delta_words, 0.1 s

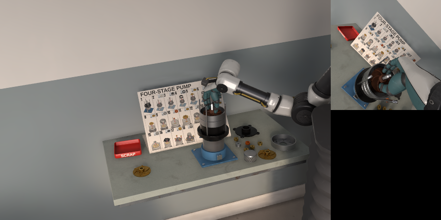R 145 640 1339, 0 100 0, -46 0 89, 32, tips 15 23 124, 23 70 125, 6 70 125, -10 40 66, -22 39 60. Base. Camera 880, -4 43 90, 100 9 0

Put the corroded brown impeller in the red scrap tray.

R down 1 tipaway 0 close 5t500505500i500496500m500496500r500500500l500500500
